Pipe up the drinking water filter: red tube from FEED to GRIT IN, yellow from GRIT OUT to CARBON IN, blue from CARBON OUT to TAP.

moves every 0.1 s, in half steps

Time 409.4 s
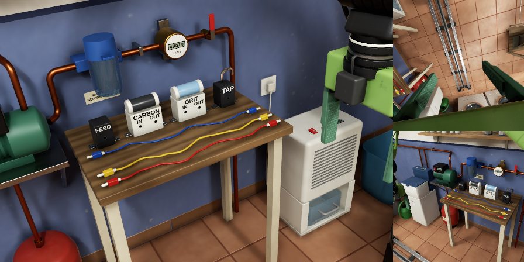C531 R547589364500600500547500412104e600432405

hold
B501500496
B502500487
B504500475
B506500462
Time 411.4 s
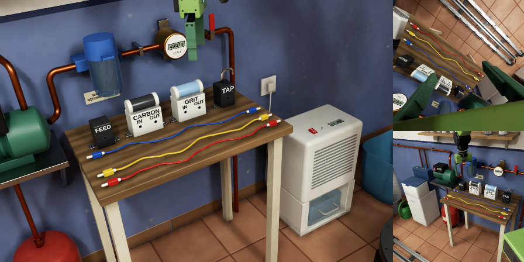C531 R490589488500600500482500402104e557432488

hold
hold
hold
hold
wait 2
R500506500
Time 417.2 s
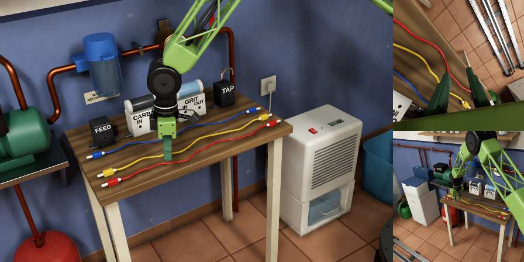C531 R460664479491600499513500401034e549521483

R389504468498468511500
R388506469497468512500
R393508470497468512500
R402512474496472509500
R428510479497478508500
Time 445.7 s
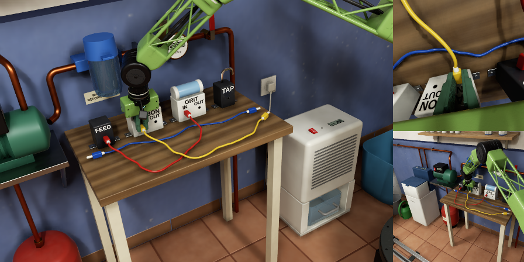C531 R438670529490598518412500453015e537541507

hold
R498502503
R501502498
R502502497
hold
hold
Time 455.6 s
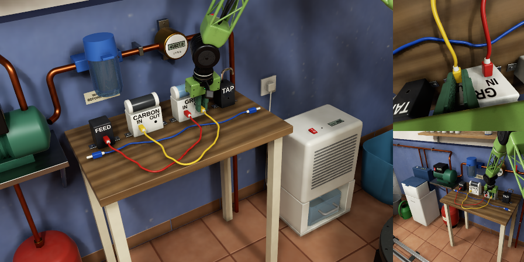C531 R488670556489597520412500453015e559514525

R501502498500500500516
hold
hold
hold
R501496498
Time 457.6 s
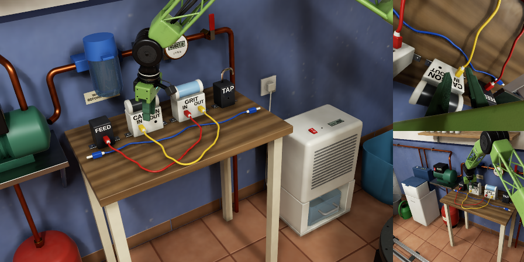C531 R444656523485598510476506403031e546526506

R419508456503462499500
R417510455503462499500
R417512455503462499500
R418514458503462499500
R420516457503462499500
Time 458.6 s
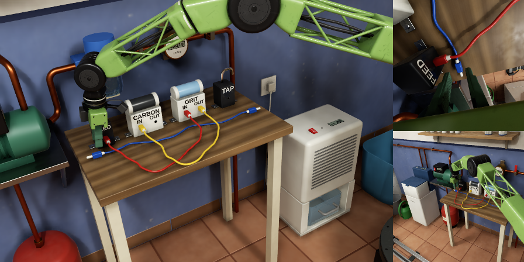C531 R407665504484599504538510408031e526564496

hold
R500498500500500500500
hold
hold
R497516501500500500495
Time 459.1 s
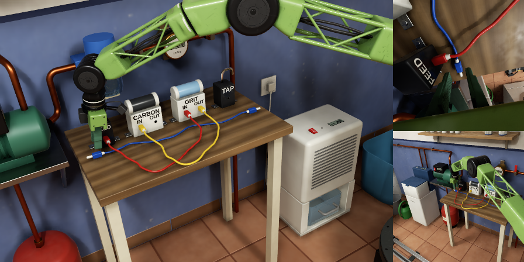C531 R406666504484599504539510408031e526565496

R494532501
R492546502
R492544502
R493536500
R496522499
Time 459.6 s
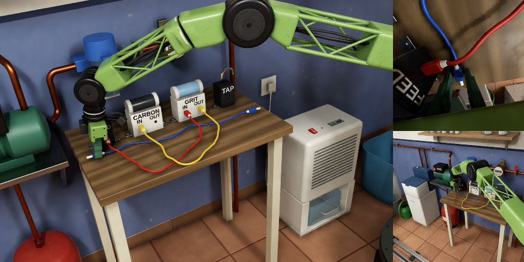C531 R404676504484599504539510408026e523573496

hold
hold
R502500501500500500474
hold
hold
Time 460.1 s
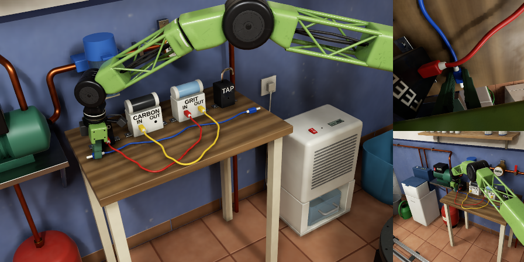C531 R404677504484599504539510408016e523573496

hold
hold
hold
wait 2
R500494500500502500500
R501484498500506500500
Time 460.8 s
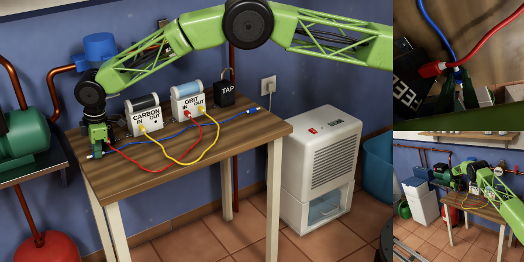C531 R404677504484599504538510408015e523573496

R502472497497518501500
R505462496497528501500
R507454497498534499500
R507448497498536499500
R510448499498536499500
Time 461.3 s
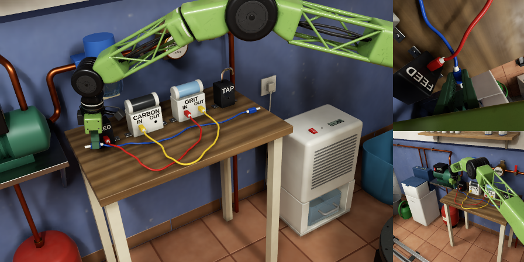C531 R406667504485599506514509401015e525567495

R513444502498536499500
R517440504497538498500
R520442506497538498500
R526444508498536499500
R533440512497536501500
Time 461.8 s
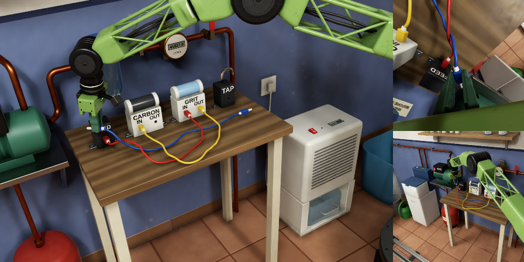C531 R410651505488599509480506402015e529556494

R544446517497536501500
R552456522497536501500
R563470525498536499500
R573488531498536499500
R576510533497536501500
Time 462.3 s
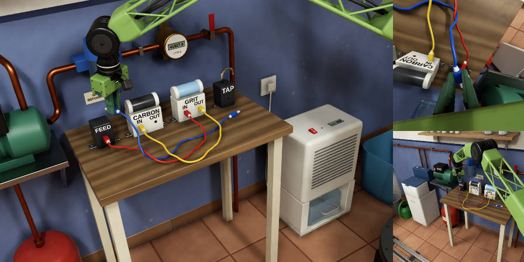C531 R425642511490599511448504415015e539536497

R577528536497536501500
R576548538497538501500
R573560538497536501500
R568572538498534499500
R561578538500534500500
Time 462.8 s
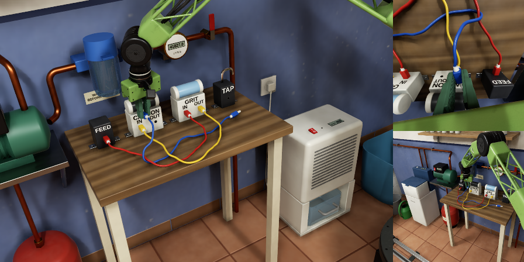C531 R445655521492599511422501437015e545527503

R547574534499530502500
R533564529499522502500
R520546520500514500500
R511524512500508500500
R504508505
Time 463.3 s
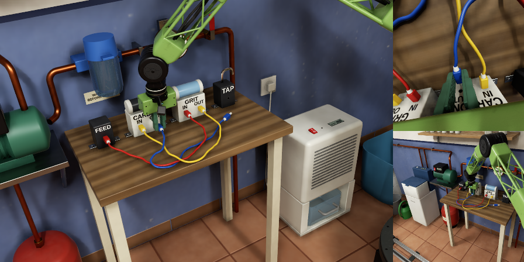C531 R454670527493599512412500453015e543530508

hold
hold
hold
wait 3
R501500506502500501500
R501500513
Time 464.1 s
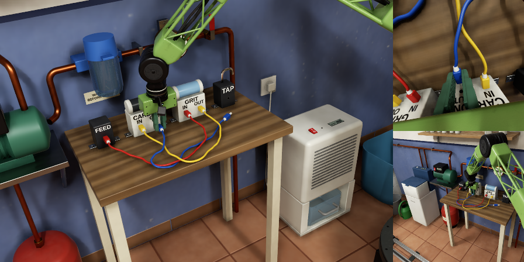C531 R454670528493599513412500453015e543531508

R501500517502498501500
R498502518
R493502517
R491500518
R490500519
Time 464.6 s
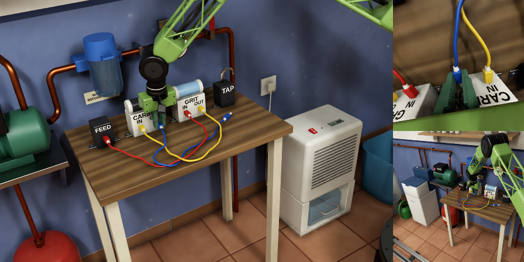C531 R453670533493599513412500452015e543532511

R488500521
R487500523
R490500519502500501500
hold
R493500510
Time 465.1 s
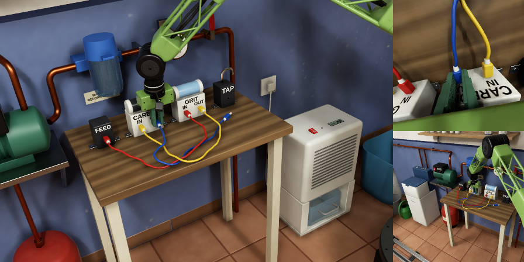C531 R451670536494599513412500453015e542533513

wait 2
R498500503
R501500498
R501500498
R503500499
hold
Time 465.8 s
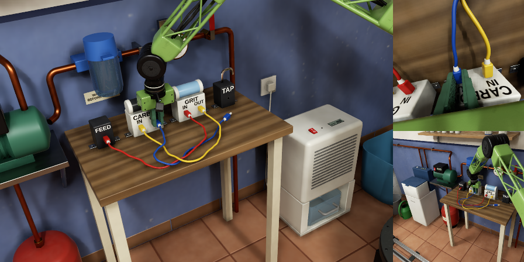C531 R451670536492599513412500452015e543533513

hold
R503500499500502500516
hold
hold
hold
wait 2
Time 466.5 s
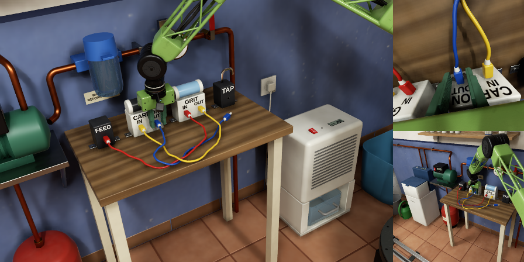C531 R451670535493599513412500453031e543533512

R501492498
R503478495
R514460493500508500500
R529444493500522500500
R547442498503532499500
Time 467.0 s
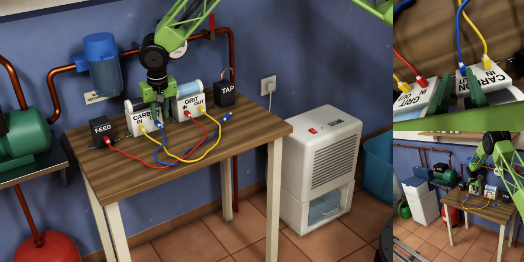C531 R456661534494599514407500463031e547526511

R566454505503536499500
R579472511502538501500
R584484517502540501500
R585496520501540498500
R584504522501538498500
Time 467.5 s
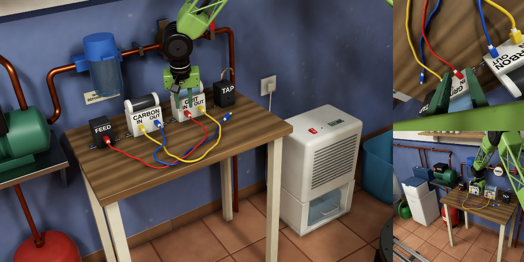C531 R477656538499598518400499498031e557513512

R583508523503538499500
R584510525504538498500
R583514526502538497500
R583516526501540498500
R579524526501538498500
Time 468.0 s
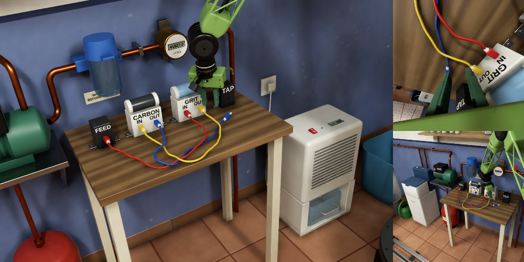C531 R500659545506598519406500534031e564506516

R572530526501536498500
R555532522501530498500
R532528514501522498500
R513518506501512498500
hold
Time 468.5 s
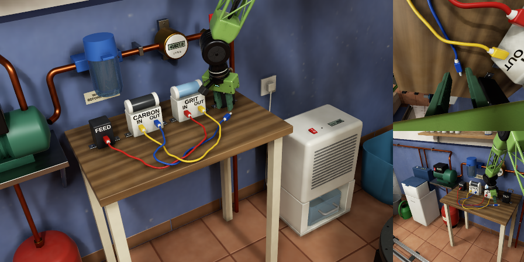C531 R510666549511598518415500552031e564507521

R502502501
hold
hold
R502510501
R502520504
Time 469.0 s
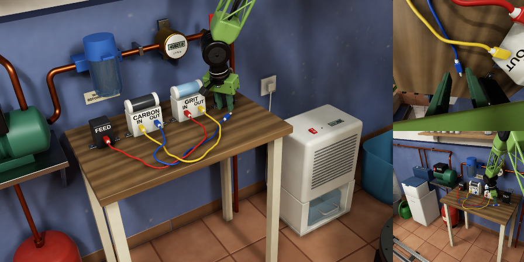C531 R510668549511598518415500552031e564508521

R503532507
R504536508500500500495
R503536507
R504530505
R503520502
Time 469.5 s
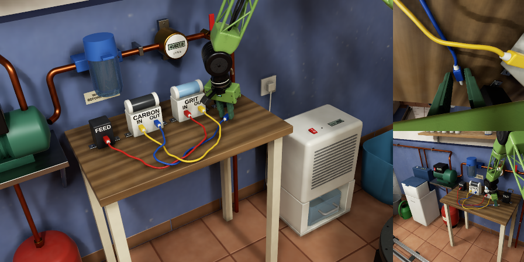C531 R511676551511598518415500552026e559514524

R501510503
R499504502
hold
R500500500500500500474
hold
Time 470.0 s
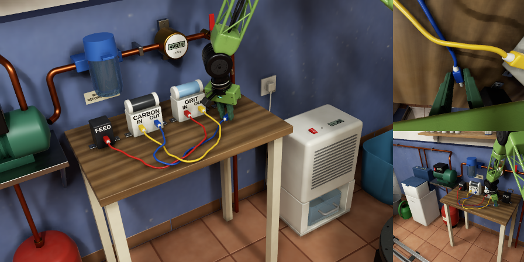C531 R511677551511598518415500552017e559515524

hold
hold
hold
hold
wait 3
R500494500500498500500
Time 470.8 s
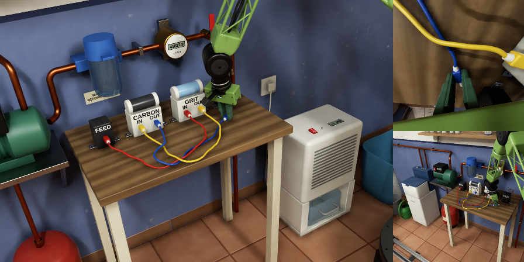C531 R511677551511598518415500552015e559515525

R500486500500492500500
R501478498500482500500
R502474497500472500500
R507470497500466500500
R509470497500462500500
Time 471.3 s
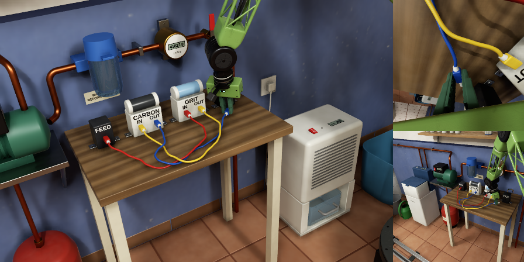C531 R512671551508598520406500535015e563509523

R515470495500462500500
R520472494500462500500
R527482499500462500500
R531492504500462500500
R529504514500464500500
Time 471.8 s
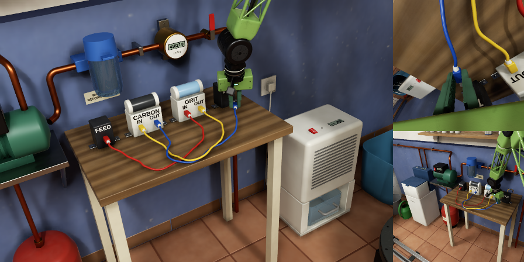C531 R518666550500598521400500499015e570502522

R522512524500464500500
R510516533498462499500
R500516536498462499500
R492514538500464500500
R489510536502466501500
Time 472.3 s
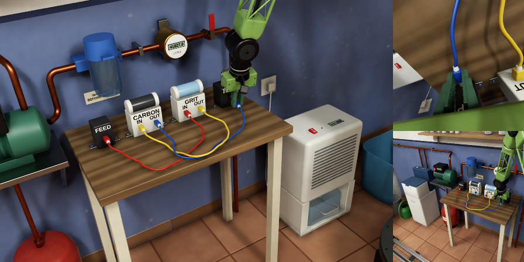C531 R519670560493598519407500462015e571503530

R488506526502476501500
R491502518500484500500
hold
hold
hold
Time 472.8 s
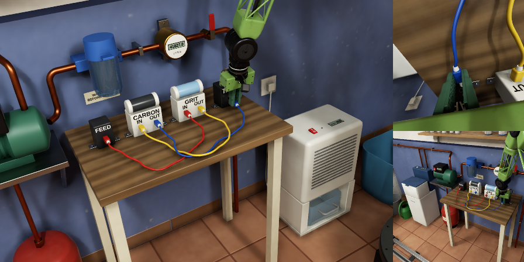C531 R518670563490598519412500453015e571504533

R500500500
hold
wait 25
R500500507502500501500
R500500514
R498502518502500501500
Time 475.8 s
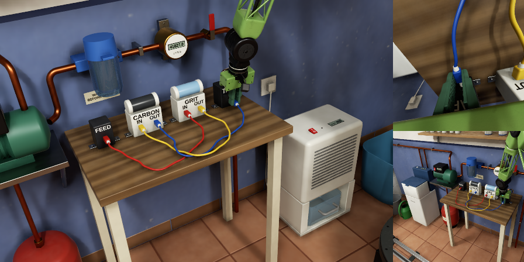C531 R518670565490598519412500453015e571504534

R496502517
R492500519
R491498521
R488500521
R487500523
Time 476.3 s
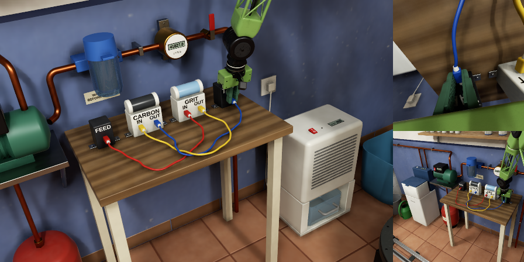C531 R516670569490598519412500453015e571506536

R487500523
R490500519
R488500518
hold
hold
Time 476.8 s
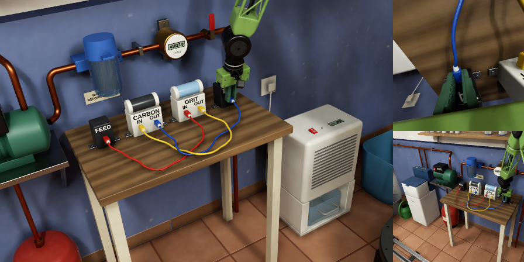C531 R515670571491598518412500453015e571506538

R497502505
R499502497
hold
R501500498
hold
hold
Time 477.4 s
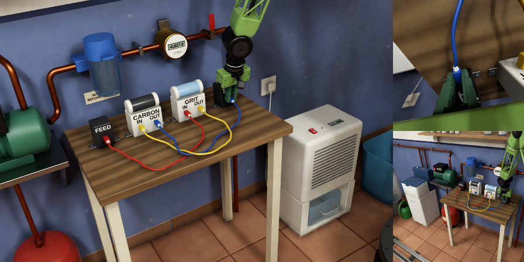C531 R515670571490598520412500453015e571506538

R503500499500500500519
hold
hold
hold
hold
hold
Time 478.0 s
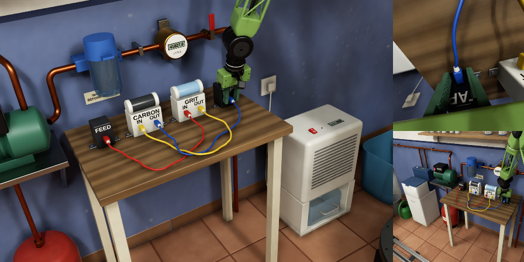C531 R515670571490597520412500453034e571506537

R499494497
R501482496
R506460487
R513436477
R519422464
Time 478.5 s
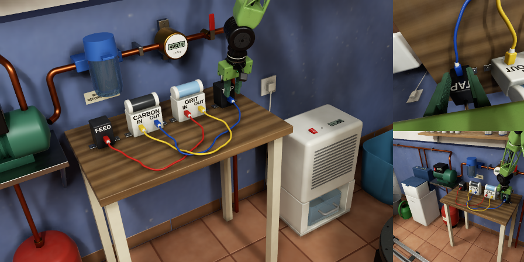C531 R517660567489597520412500453034e576500534

R525418454
R530422448
R531432442
R526448450
R519468464
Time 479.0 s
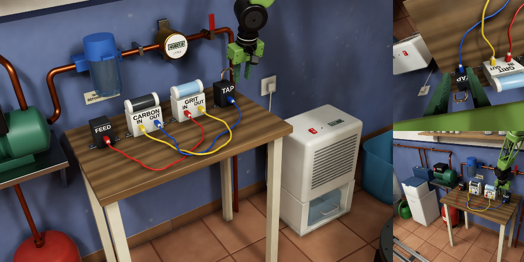C531 R524642553489597520412500453034e590485521

R512484482
R504494493
R501498498
hold
hold
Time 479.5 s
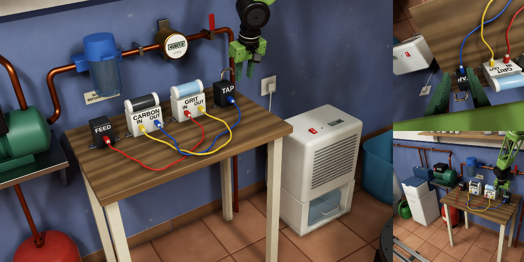C531 R525641552490597520412500453034e592483519

hold
hold
hold
hold
hold
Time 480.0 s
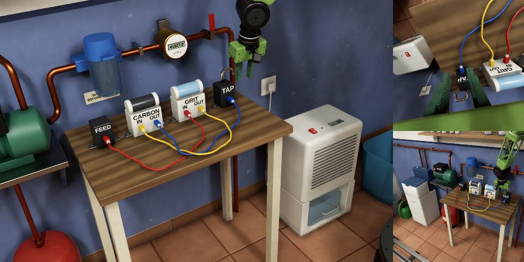C531 R525641552490598520412500453034e592483519

done
